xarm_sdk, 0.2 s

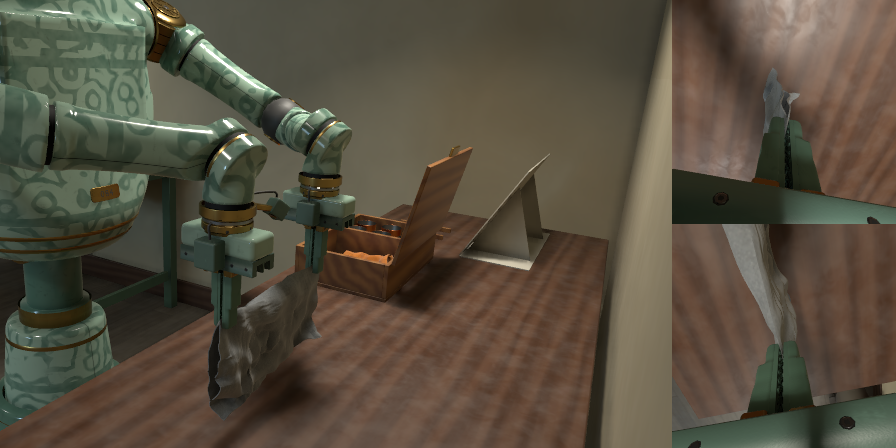R 488 -123 185, 0 -1 -100, 100 -1 0, 2. L 487 118 185, 0 -2 -100, 100 0 0, 2. Base. Camera 903 -681 516, -41 87 -28, 89 45 7
right.set_servo_cartesian([487.7, -123.0, 185.1, -179.8, 0.4, 89.2])
right.set_gripper_position(17)
left.set_servo_cartesian([486.8, 118.2, 184.8, -179.8, 0.9, 90.3])
left.set_gripper_position(19)
base.move(0.0, 0.0, 0.0)

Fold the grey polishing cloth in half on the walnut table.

right.set_servo_cartesian([487.4, -123.2, 184.7, -179.8, 0.4, 89.2])
left.set_servo_cartesian([486.5, 118.3, 184.5, -179.8, 0.9, 90.3])
left.set_gripper_position(21)
base.move(0.1, 0.0, 0.0)
